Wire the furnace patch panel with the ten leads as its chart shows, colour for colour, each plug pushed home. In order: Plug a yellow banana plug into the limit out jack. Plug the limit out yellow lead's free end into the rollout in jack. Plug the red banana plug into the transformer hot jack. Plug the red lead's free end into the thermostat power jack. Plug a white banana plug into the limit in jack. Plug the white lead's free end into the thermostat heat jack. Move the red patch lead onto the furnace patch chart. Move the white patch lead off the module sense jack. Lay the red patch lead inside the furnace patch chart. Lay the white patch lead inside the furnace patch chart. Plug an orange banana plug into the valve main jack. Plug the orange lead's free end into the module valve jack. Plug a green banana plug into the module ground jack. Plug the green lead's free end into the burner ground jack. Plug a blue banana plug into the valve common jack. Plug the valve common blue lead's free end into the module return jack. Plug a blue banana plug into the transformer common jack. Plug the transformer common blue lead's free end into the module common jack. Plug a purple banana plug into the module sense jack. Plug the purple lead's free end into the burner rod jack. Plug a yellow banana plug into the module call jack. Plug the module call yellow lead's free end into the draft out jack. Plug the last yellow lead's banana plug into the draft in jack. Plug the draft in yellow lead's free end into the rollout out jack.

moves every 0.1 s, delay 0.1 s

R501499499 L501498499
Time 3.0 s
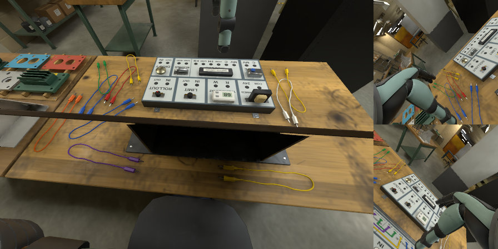C558 R511516300500600500510500599081t513490603i518589604m503590605e582481263 L419510317500600500489500401080t513510603i518411604m503410605e374517259 E505544

E494505
E484515
E477521
E481518
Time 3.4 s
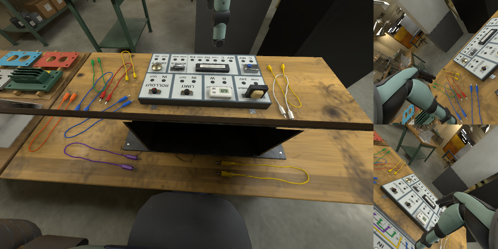C560 R508515301500600500507500600081t513490603i518589604m503590605e581480266 L415510315500600500493500400080t513510603i518411604m503410605e373516255 E503546

hold
hold
hold
hold
hold
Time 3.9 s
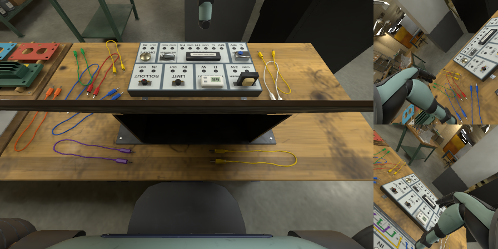C563 R505515302500600500501500600081t513490603i518589604m503590605e579480271 L411509311500600500498500400080t513510603i518411604m503410605e372515250 E500549

hold
R501498498 L501498498
R501493497e500495498 L501493497e500494498
R501486496501500500500e500486494 L502486496501500500500e501485495
R502479496e500478491 L502478495e501477493
R502475496e500475490 L501474496e502474494
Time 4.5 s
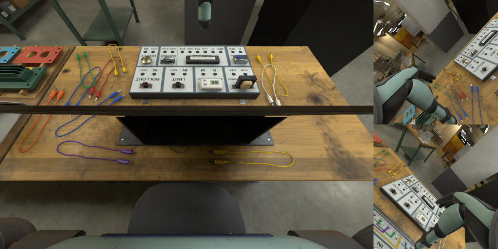C562 R505515303500600500502500600081t513490603i518589604m503590605e579481271 L411509312500600500498500400080t513510603i518411604m503410605e372516250 E500549

R501472497e499475490 L501470498e503473499
R501476500e499478493 L502475499e502476499
R501478501e499479494 L502478501e501477498
R501480500e499479494 L501479501e501478497
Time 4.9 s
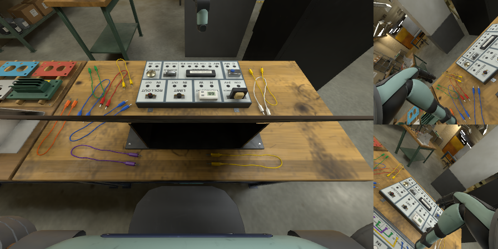C559 R505515310500600500502500600081t513490603i518589604m503590605e578481274 L411510319500600501498501400080t513510603i518411604m503410605e373517255 E500549

R501480499e499479494 L501480499e501479496
R501481499e499480495 L502481498e501479496
R501481499e499481496 L502480499e501479497
R502481500e499481496 L501480500e501479498
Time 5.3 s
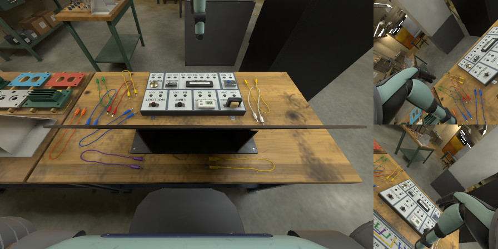C556 R505518315500600500501500600081t513490603i518589604m503590605e578483276 L412512324500600501498501400080t513510603i518411604m503410605e374517259 E500549

R502481501e499481496 L501481501e501479498
R501482501e499481496 L501483501e501479497
R501488501e499483498 L502487501e500481496
R501494500e500490500 L501493500500500500500e500488497
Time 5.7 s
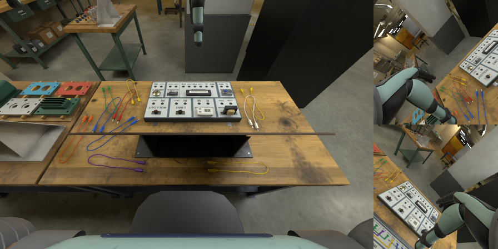C554 R505520321500600500502500600081t513490603i518589604m503590605e577484279 L412515330500600500498500400080t513510603i518411604m503410605e374518262 E500549

R502498500 L501498500
hold
R501498500
hold
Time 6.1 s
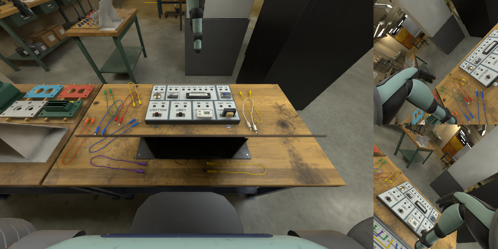C554 R505522323500600500502500600081t513490603i518589604m503590605e578484280 L412517332500600500498500400080t513510603i518411604m503410605e374517262 E500549

R501497497500500500500
B496498500
B487495500
B476490500
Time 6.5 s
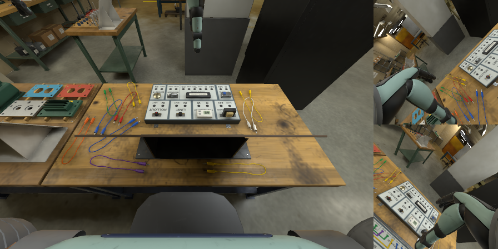C554 R505522322500600500502500600081t513490603i518589604m503590605e578483279 L412517331501600500498500400080t513510603i518411604m503410605e374517261 E500549

B466485500
B457481501
B450479501
B445477500
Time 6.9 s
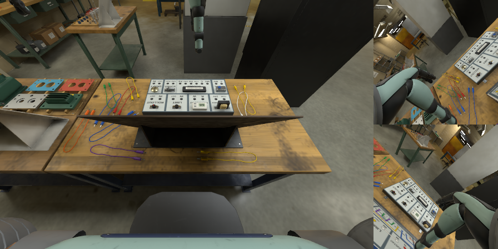C554 R506522321500600500502500600081t513490603i518589604m503590605e577483281 L412517330500600500498500400080t513510603i518411604m503410605e373517263 E500549

L500499500 B443476500
B444476501
B447477501
B452479501
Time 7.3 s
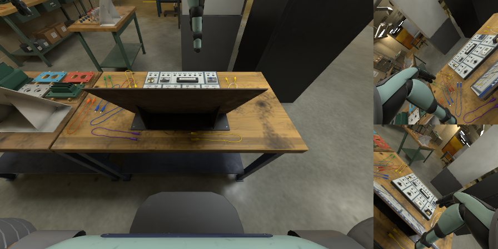C554 R505522322500600500502500600081t513490603i518589604m503590605e576483283 L412517331501600500498500400080t513510603i518411604m503410605e373517265 E500549

B459483500
B468487500
B479491500
B490496500
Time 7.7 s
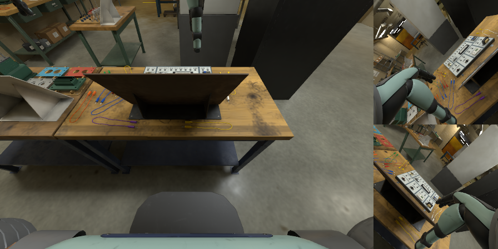C553 R505522323500600501502499600081t513490603i518589604m503590605e576484283 L412516332500600501498501400080t513510603i518411604m503410605e373518265 E500549

R498501506499500500500
hold
R500499502
hold
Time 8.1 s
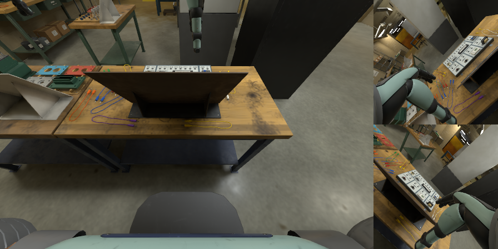C554 R505523323500600499502501600081t513490603i518589604m503590605e578484279 L412517332501600500498500400080t513510603i518411604m503410605e374517261 E500549

hold
hold
hold
hold
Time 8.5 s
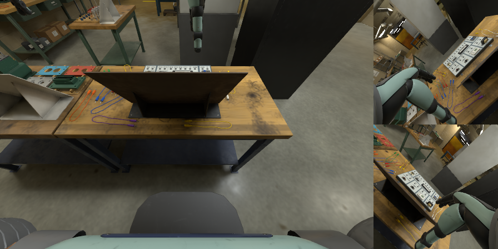C554 R505522322500600500502500600081t513490603i518589604m503590605e577484280 L412516331500600501498501400080t513510603i518411604m503410605e374517262 E500549

hold
R500499499500500501500
R499500496498500503500
R495502493495500507500e502503503
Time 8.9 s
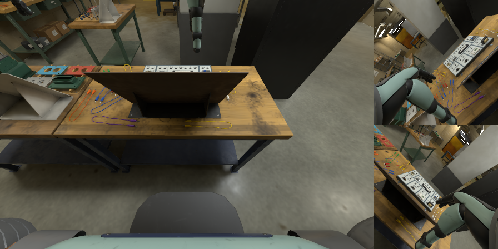C554 R505522322499600499502501600081t513490603i518589604m503590605e578484279 L412517331501600500498500400080t513510603i518411604m503410605e374517262 E500549

R490504492493501511500e502504504
R486506490490502515500e503507507
R481506488486503519500e504510509
R477503485482504523500e505512511
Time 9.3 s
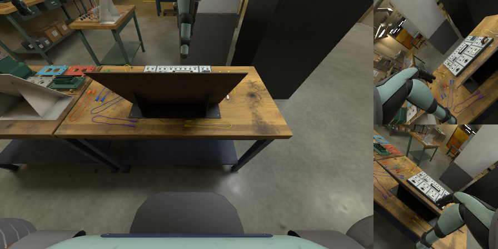C554 R498525319480597487502514599081t513490603i518589604m503590605e579486282 L412517331501600500498500400080t513510603i518411604m503410605e374517262 E500549

R475499482478506526500e507514512
R473493480473509530500e509516512
R472485480468512533500e510519512
R474475483462514535500e511521513
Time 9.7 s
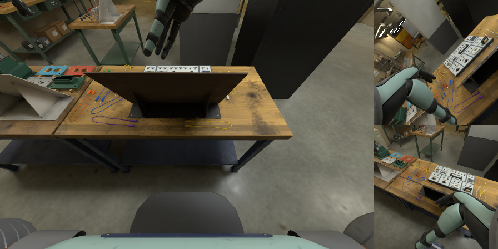C554 R484523310440570461500549587081t513490603i518589604m503590605e582491286 L412517331501600500498500400080t513510603i518411604m503410605e374517262 E500549

R477465489456517537500e512523513
R483456498450520537500e513525513
R491450509444521537500e514528513
R502446523439522537500e515528511
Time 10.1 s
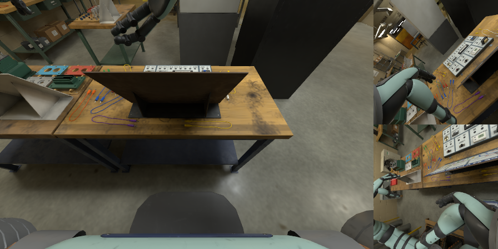C554 R473504307409495460478589539081t513490603i518589604m503590605e586500291 L412517331501600500498500400080t513510603i518411604m503410605e374517262 E500549

R514448537434522536500e517530509
R527456549430520536500e517530507
R538468558427518536500
R546483563426516535500
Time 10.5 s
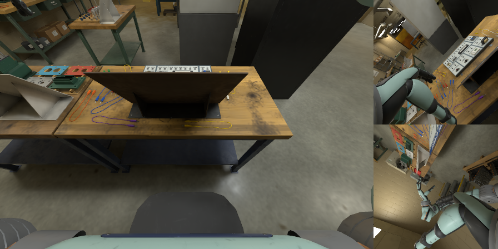C554 R482482328427438530431565466081t513490603i518589604m503590605e593511294 L412517331501600500498500400080t513510603i518411604m503410605e374517262 E500549

R552500561427515534500
R554516553429513533500
R553529543431512532500e518525495
R550538531432512531500e517521495
